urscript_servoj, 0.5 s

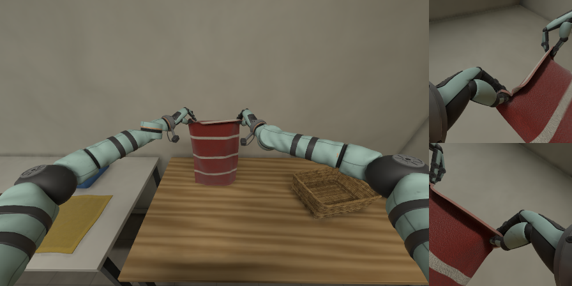R joints 83 49 -79 77 147 33 -70, 714 -114 483, 82 28 -50, 47 17 87, 0, tips 17 30 105, 18 42 105, 4 34 102. L joints 77 44 -64 62 3 7 78, 716 94 482, 65 -52 -55, -43 35 -83, 0, tips 12 -32 104, 18 -39 105, 4 -41 106. Torso joints 377. Base. Head 0 30. Camera 92 0 732, 86 0 -52, 0 -100 0
servoj([1.4468, 0.8525, -1.3755, 1.3472, 2.5636, 0.5844, -1.2259]) # right
rq_move(255) # right
set_thumb([0.017, 0.030, 0.105]) # right
set_index([0.018, 0.042, 0.105]) # right
set_middle([0.004, 0.034, 0.102]) # right
servoj([1.3441, 0.7691, -1.1084, 1.0899, 0.0466, 0.1245, 1.3558]) # left
rq_move(255) # left
set_thumb([0.012, -0.032, 0.104]) # left
set_index([0.018, -0.039, 0.105]) # left
set_middle([0.004, -0.041, 0.106]) # left
set_torso([0.377])
set_base([0.000, 0.000, 0.0000])
set_head([-0.0014, 0.5226])

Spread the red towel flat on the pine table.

servoj([1.4456, 0.8550, -1.3749, 1.3513, 2.5637, 0.5870, -1.2262]) # right
set_thumb([0.017, 0.066, 0.084]) # right
set_index([0.014, 0.017, 0.091]) # right
set_middle([0.004, 0.029, 0.098]) # right
servoj([1.3449, 0.7732, -1.1093, 1.0955, 0.0475, 0.1199, 1.3571]) # left
set_thumb([0.018, -0.068, 0.083]) # left
set_index([0.014, -0.016, 0.090]) # left
set_middle([0.004, -0.027, 0.097]) # left
set_head([-0.0014, 0.5248])
